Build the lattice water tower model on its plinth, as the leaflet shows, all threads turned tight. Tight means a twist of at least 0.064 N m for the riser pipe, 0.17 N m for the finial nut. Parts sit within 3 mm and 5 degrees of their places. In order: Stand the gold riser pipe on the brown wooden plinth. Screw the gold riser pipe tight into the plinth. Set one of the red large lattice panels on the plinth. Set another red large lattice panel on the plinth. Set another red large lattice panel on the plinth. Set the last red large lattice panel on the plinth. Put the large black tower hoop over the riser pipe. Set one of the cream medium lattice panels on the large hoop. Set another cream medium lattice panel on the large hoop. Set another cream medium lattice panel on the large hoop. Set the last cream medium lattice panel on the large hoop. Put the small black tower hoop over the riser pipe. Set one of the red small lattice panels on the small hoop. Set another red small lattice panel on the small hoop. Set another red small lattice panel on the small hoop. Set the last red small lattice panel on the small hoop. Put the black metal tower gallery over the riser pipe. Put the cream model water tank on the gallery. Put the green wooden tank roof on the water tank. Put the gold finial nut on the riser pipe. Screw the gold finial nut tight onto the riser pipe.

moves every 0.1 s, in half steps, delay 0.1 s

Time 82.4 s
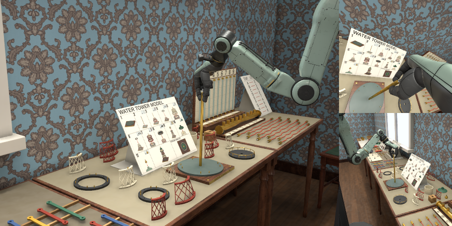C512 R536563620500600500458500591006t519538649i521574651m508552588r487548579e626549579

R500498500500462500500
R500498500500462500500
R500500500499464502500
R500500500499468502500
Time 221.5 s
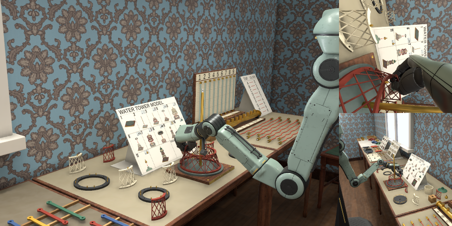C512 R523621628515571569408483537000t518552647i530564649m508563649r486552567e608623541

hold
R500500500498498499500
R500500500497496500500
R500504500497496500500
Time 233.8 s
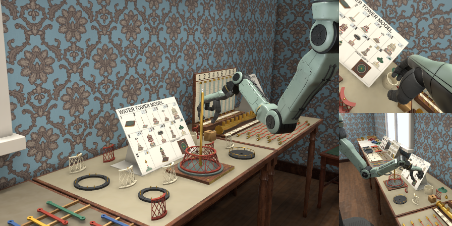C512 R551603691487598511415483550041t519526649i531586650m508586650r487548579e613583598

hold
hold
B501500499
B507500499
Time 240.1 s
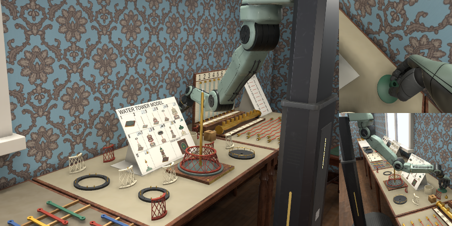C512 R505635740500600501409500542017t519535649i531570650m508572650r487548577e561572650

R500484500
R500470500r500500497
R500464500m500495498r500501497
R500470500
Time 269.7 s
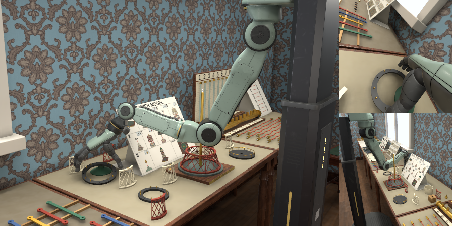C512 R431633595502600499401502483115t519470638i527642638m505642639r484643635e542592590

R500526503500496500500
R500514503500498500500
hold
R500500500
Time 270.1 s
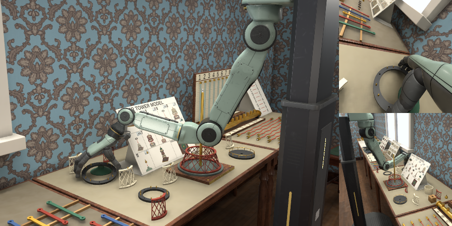C512 R431640596502600498402501479115t519470638i527642638m505642639r484643635e542592590

hold
Rt500502500i500499501m500498501r500498502
Rt500505503i500495504m500495504r500494504
Rt500508505i500492506m500492506r500491506
Rt500510507i501490507m500490507r500489507
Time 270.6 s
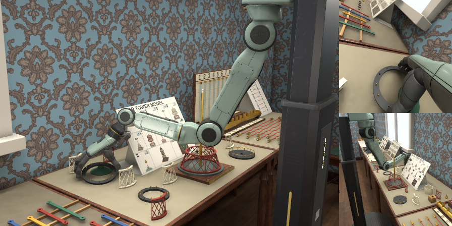C512 R431640596501600498402501479115t519473639i527639641m505639642r484639638e542592590

Ri500489507m500489507r500489506
Rt500497498i500497502m500493503r500494503
Rt501504499i500492502m500500498
Rt500515503i500488503m500498498
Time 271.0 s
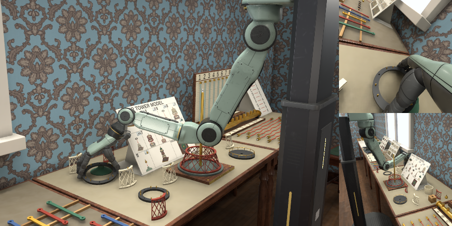C512 R431639596501600498402501479115t520474641i527634645m505629649r484628644e542592590

Rt500525507i499485504m500497499
Rt500521506i499485504m500494501
Rt499522505i499478507m500489503r500498501
Rr500497501
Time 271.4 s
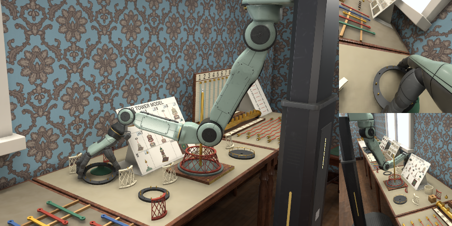C512 R431640596501600498402501479115t520481643i527635644m505631646r484628644e542592590

R500498500t498520504
R500492500
R500484500m501488502r500495501
R498470499
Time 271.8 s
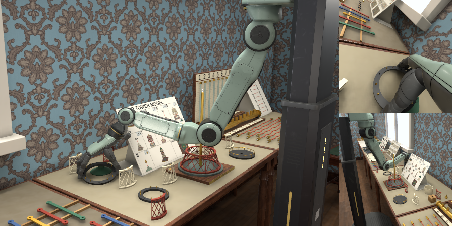C512 R431639596502600498402501479115t520481644i527635644m505631647r484626645e542592590

R500462500
R499458502t498521504r501499500
R500462500r501501500
R500476500
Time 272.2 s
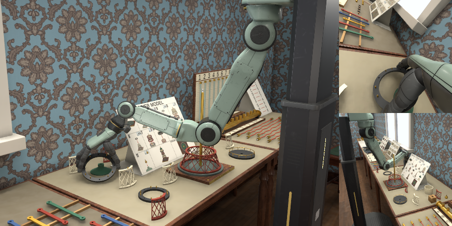C512 R431631596501600498402501479115t520481644i528633645m505631647r484623645e541592591

R500492500
Rt498519503r500497501
hold
R500494500
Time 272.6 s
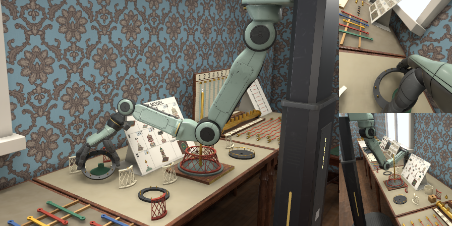C512 R431630596502600498402501479115t520482644i528633645m505632647r484624646e540591591

R500480500
R500460500
R502442501
R502434501
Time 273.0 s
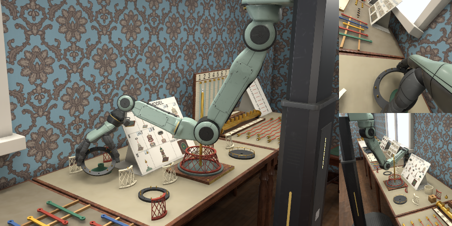C512 R431624596501600498402501479115t520482644i528633645m505632647r484624646e539591591

R500438500t496519503i498479506m502487502r500497501
R500450500
R501474498
R500490500
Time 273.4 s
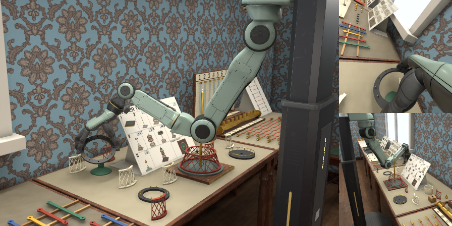C512 R431612596501600498402501479115t520482644i528633645m505632647r484624646e536589592

R500496500
hold
hold
B496500500
B488500500
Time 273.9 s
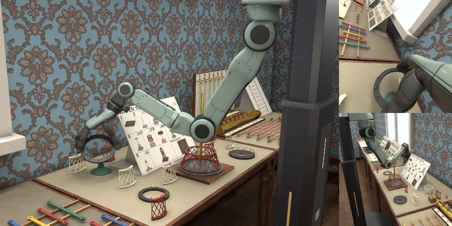C512 R431612596502600498402501479115t520482644i528633645m505632647r484624646e535589592

B480500500
B473500500
Rt496518503m502486502r501497501 B465500500
B458500501
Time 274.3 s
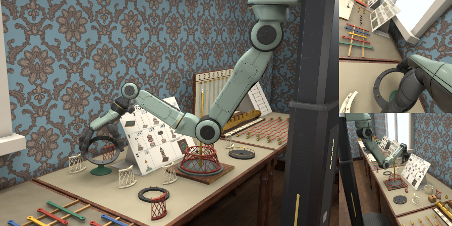C512 R437612591502600498402501479115t520482644i528633645m505632647r484624646e542589587

B453500501
B449500500
B444500500
B441500501
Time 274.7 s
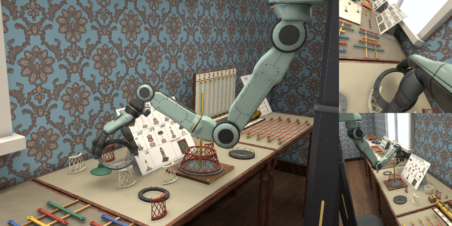C512 R451612580502600498402501479115t519481644i528633645m505632647r484624646e558589574

B440500501
B439500500
Rt497518503i497480505 B439500500
B441500500
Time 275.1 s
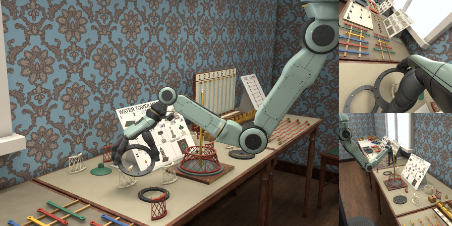C512 R475612562502600498402501479115t519481644i528633645m505632648r484624646e579589558

B444500501
B448500501
B453500500
B458500500
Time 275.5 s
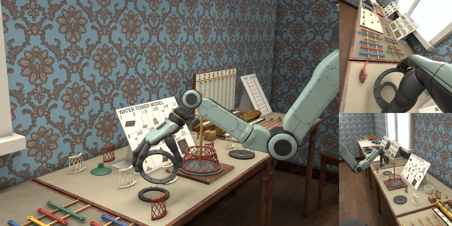C512 R495612546501600498402501479115t519481644i527633645m505632648r484624646e599589542

B465500500
B472500500
B480500500
B488500500
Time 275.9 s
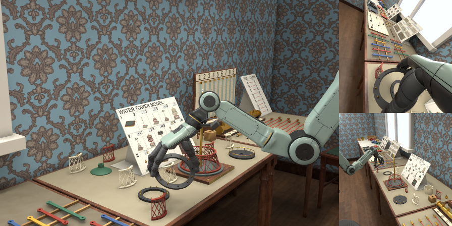C512 R508612536501600499402501479115t519481644i527633645m505632648r484624646e612589533

Rt498517503m502486502r500497501
hold
hold
hold
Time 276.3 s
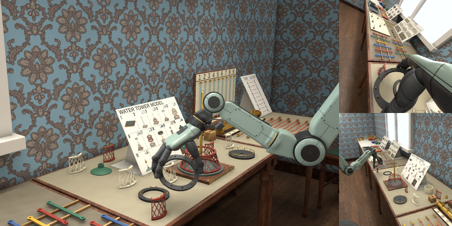C512 R510612535501600498402501479115t519481644i527633645m505631648r484624646e615589531

hold
R504484514500502500500
R508472532497504500500
R511456547496508502500
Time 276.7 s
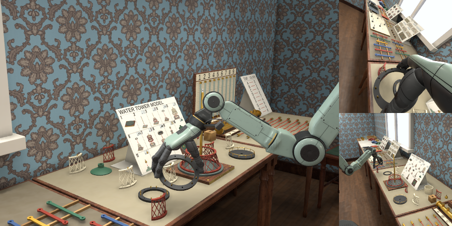C512 R510611536502600498402501479115t520481644i527633645m505631648r484623646e614589531

R515446555496512502500
R518438558494512501500
R518436558493512499500
R518436558492514501500
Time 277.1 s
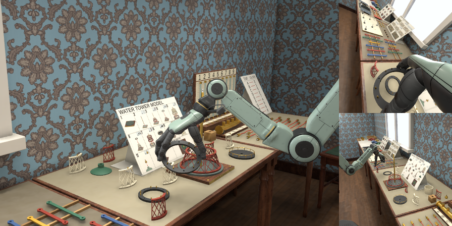C512 R513600547500600494401499487115t520481644i527633645m505631648r484623646e613587537

R519436556492516501500
R522432556493516502500
R522432556490514502500
R522434556489516501500
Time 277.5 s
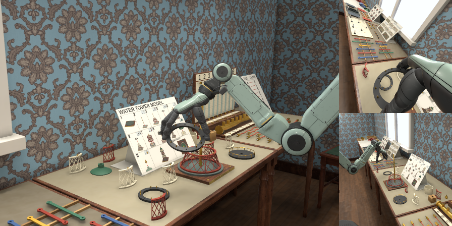C512 R517586560497599488400497499115t520481644i527633645m505631648r484623646e610584544

R522436556489518504500
R523436557489518504500
R525438558487518503500
R524438560485518503500t496516502
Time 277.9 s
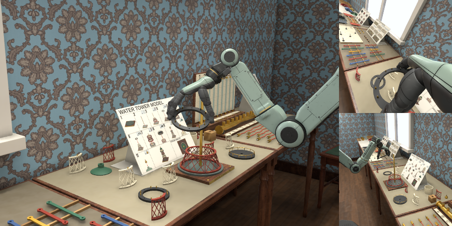C512 R522572572492598480401494512115t520481644i527633645m505631648r484623646e609580553

R525442561483518505500
R527446565485520506500
R527448568485522506500
R528452571483522505500
